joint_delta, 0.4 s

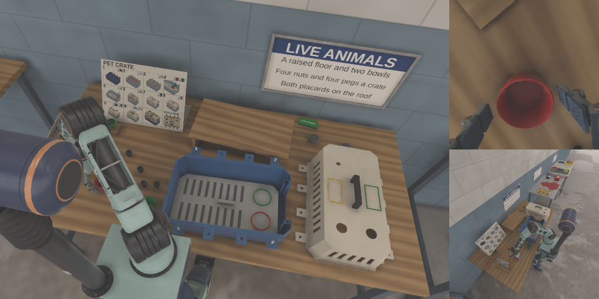R joints -43 45 9 103 -15 40 -12, 333 345 45, -4 -12 -99, 97 -26 0, 99. Torso joints 314. Base. Camera -221 -220 1192, 58 6 -81, 17 -98 5

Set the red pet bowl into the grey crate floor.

R500503500500497497497473 B500500500
